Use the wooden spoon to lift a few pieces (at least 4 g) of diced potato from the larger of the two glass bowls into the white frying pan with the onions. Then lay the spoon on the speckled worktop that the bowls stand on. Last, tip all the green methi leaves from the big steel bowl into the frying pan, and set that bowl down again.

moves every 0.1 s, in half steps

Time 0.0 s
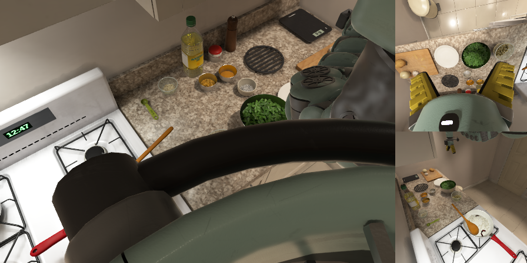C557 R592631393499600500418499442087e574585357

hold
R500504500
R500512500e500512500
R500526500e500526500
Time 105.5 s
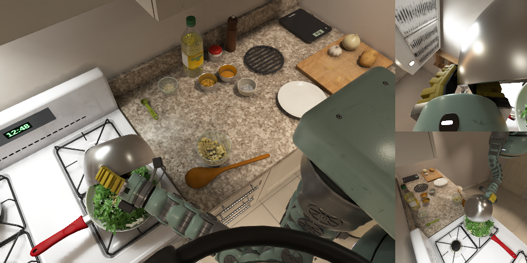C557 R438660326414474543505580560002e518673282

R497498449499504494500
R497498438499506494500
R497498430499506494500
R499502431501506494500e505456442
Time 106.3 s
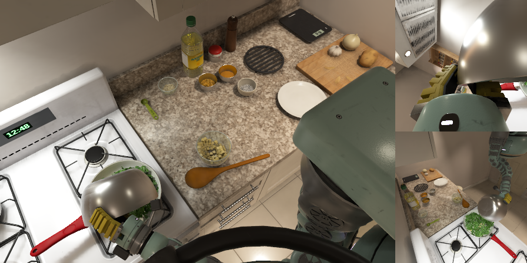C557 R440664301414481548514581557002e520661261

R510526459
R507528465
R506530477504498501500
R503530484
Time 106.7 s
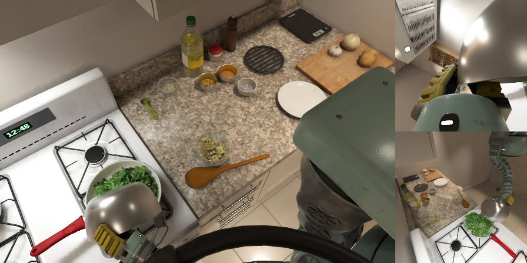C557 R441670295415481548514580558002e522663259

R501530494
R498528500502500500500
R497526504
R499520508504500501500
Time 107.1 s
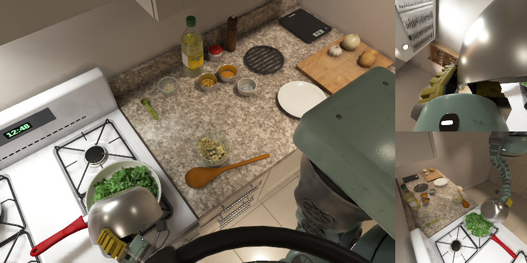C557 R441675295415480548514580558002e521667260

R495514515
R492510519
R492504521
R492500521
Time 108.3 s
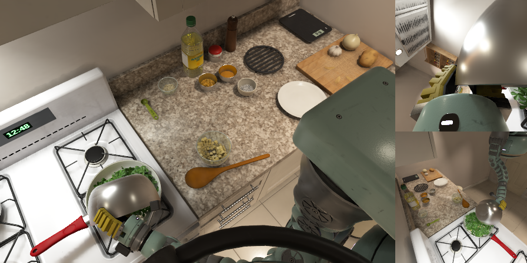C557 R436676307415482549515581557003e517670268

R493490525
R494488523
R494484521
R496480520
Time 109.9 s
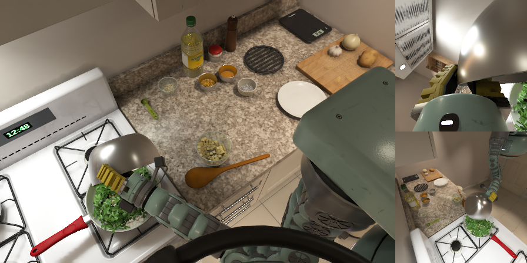C557 R440659328415482549515582556002e520673281

hold
hold
hold
hold
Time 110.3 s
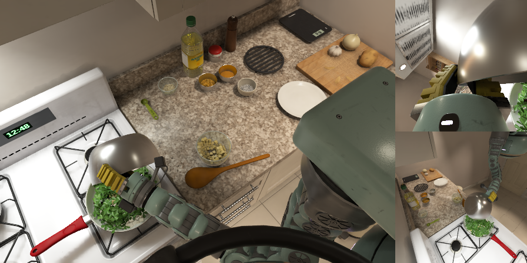C557 R440659328415482549515582556002e520673281

hold
hold
hold
hold
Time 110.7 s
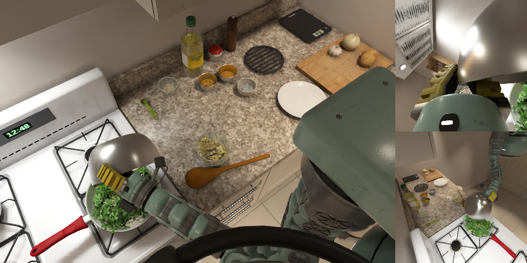C557 R440659328415482549515582556002e520673281

hold
hold
hold
hold
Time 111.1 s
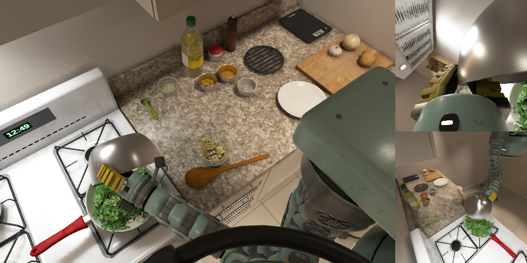C557 R440659328415482549515582556002e520673281

hold
hold
hold
R505498515496502501500
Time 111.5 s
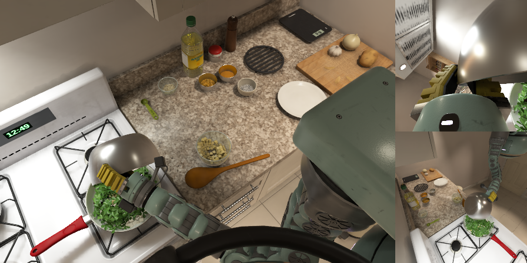C557 R440659328415482549515582556002e520673281

R513496531491506504500
R519492548486510508500
R524494557480512510500
R530494569475514512500
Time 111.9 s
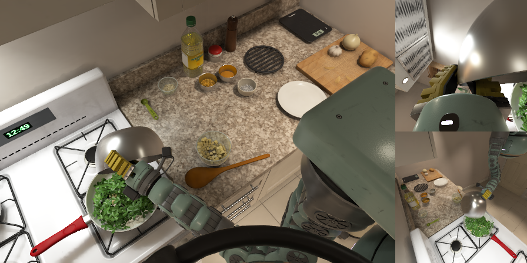C557 R444658338419484557513589544002e520673284

R534492578473518513500
R537488584471518513500
R538488591469520514500
R540488591469520514500
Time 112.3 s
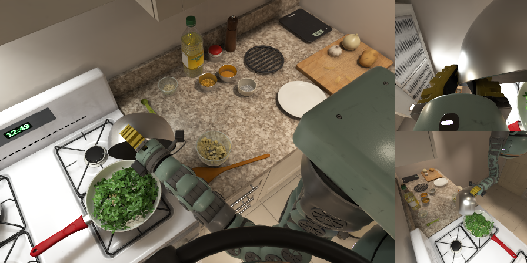C557 R452656355429490569508597522002e519673291

R540490591468520516500
R540490589468520516500
R540492589469520514500e476480540
R539494585469518514500e474476540
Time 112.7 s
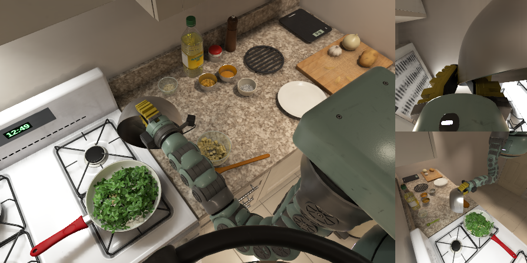C557 R460655373439500579499600499001e515670299

R538494580469518514500e472472540
R536498568467520514500e471470533
R536502558467520514500e473468523
R533510541466518516500e473466511
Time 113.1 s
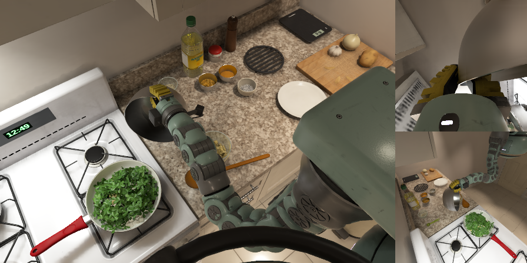C557 R467655386449513585487596477001e510664306

R531512530468518516500e473462501
R527518517467520514500e474462495
R526522511467520514500e478464498
R527522509468518516500e482464499
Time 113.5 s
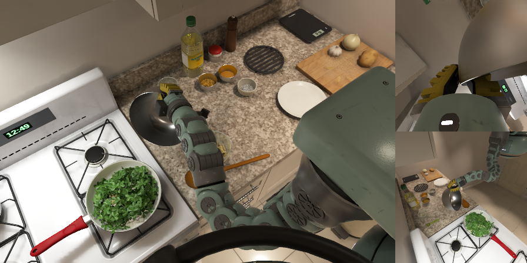C557 R473659390458528586473587459001e505657306

R527524507468518516500e489476506
R525524507466518516500e493486513
R526522505467518514500e495488515
R528522505466518516500e498490520
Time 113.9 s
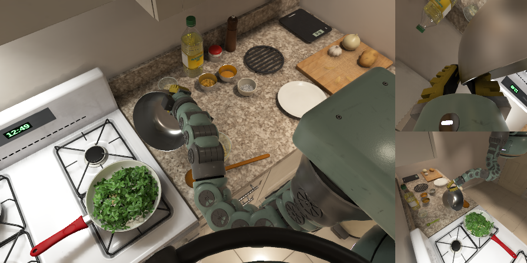C557 R478664391465543583458572445001e504653308

R528524505466518516500e502494523
R527524507466520516500
R527522507468520516500
R526522505468518516500
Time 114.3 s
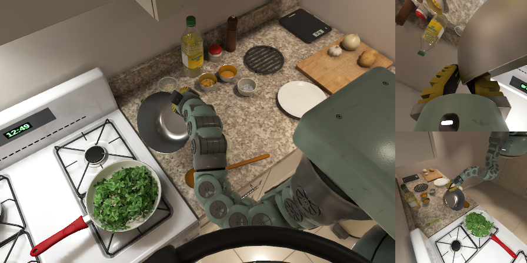C557 R483669392470556577445555438001e504652313

R526522505468518516500e504492533
R527522507466518516500e509496540
R529522508468520516500e511496541
R531520506470520517500
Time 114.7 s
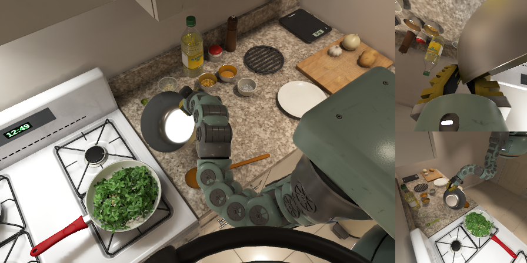C557 R489675393472570565430531436001e505650319

R532522504473520515500
R537518507479524516500
R543516508483528517500
R551512508489532516500
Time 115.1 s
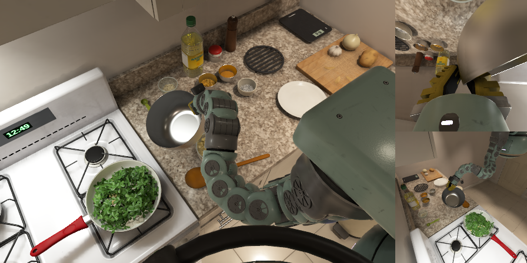C557 R497678395475576560417515447001e508650324

R557510509493534515500
R561510509497536516500
R565510512499536514500e522518504
R565508510499538514500e522520504
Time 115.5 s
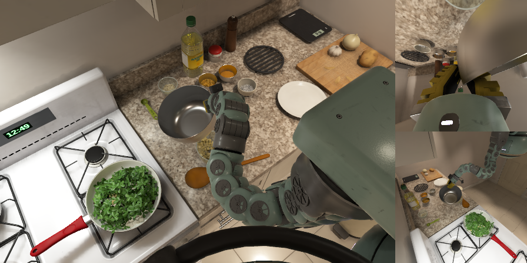C557 R508681397482576563406506466001e511652324

R565506510501538514500e518512501
R566506508501538514500
R568508507501538514500
R575510502502538513500
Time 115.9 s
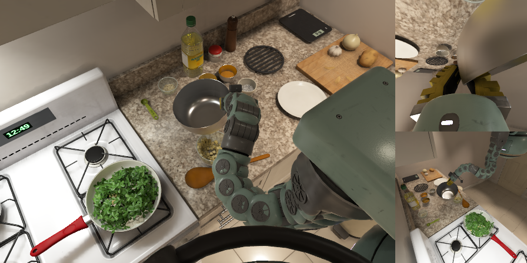C557 R524683399494574567400496496001e515654325

R580510499502538513500
R585510492501538514500
R592508489501538514500
R597508484501538514500
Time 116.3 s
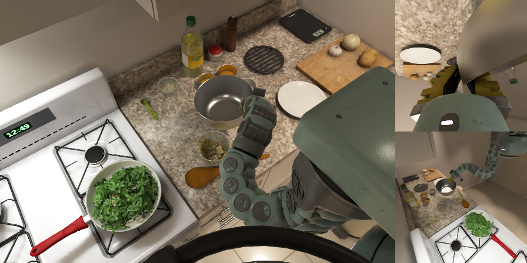C557 R542685397506573568403487522001e519655325

R599510480501538514500
R597512480502538513500
R593516481502536513500
R585520483502532513500e539520507
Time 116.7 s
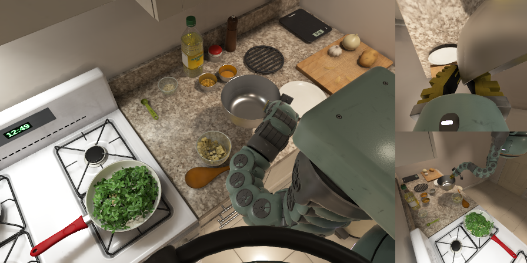C557 R561688393517574565414479546001e525656327

R576528484502528511500e538522505
R558540486502522509500
R539550489501516506500
R524554492501508504500
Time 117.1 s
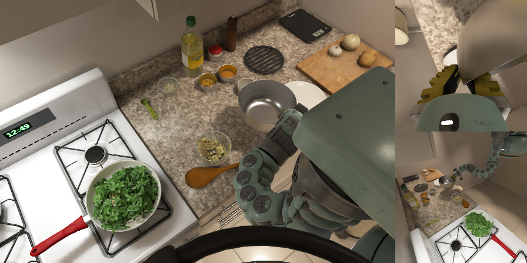C557 R572697391523574563423475558001e532661328

R513550496502504502500
R504542499
R500534500502500502500
R498520500
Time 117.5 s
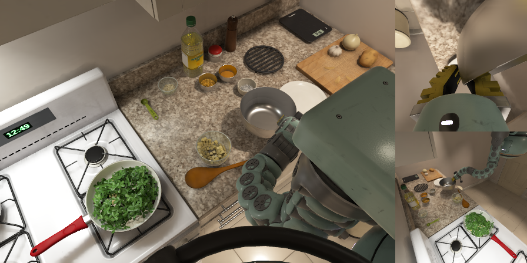C557 R574706390524574563423475559001e534666327

hold
hold
hold
R498506500502500502500
R500514498
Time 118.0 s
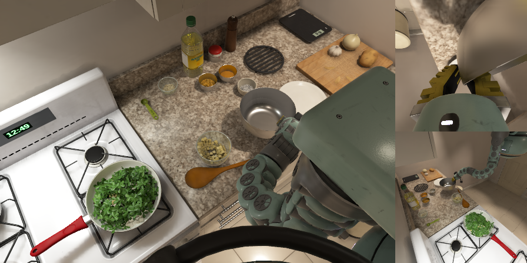C557 R573707390523574563423474559001e534666326

R501524494504500503500
R501528494
R501530496
R502524498504500503500
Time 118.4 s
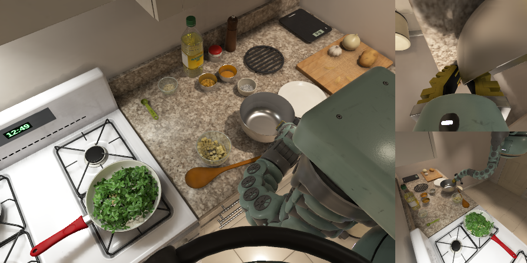C557 R574713389523574563424474559001e535669325

R502520498
R500518498
R498512500
R498506502
